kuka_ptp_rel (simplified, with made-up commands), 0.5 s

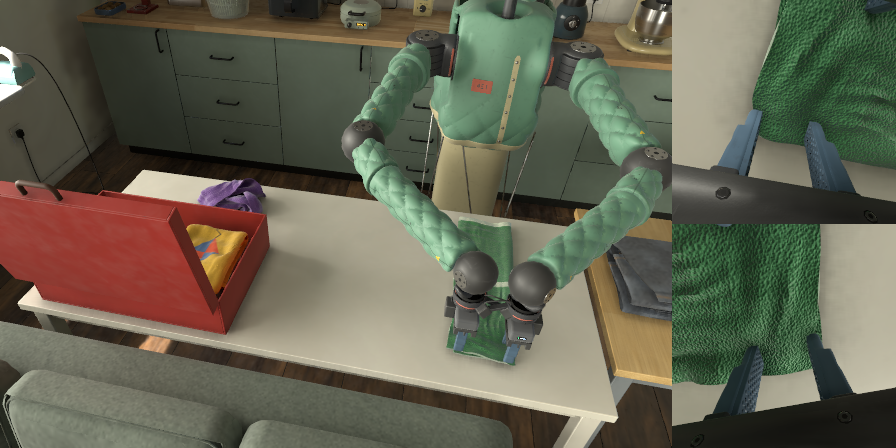R joints 84 17 -89 58 85 -86 -49, 1007 -60 818, 0 0 -100, 100 0 0, 41. L joints 86 14 -92 54 88 -85 -50, 1019 49 822, 0 0 -100, -100 0 0, 40. Torso joints 574. Base. Camera 1766 -191 1739, -76 -16 -64, -21 98 1

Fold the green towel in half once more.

R: PTP_REL {A1 -0.02, A2 0.65, A3 -0.02, A4 1.64, A5 -0.28, A6 -0.08, A7 0.96}
R: GRIP(21.1)
L: PTP_REL {A1 -0.02, A2 0.72, A3 0.03, A4 1.66, A5 -0.20, A6 -0.05, A7 0.93}
L: GRIP(19.8)
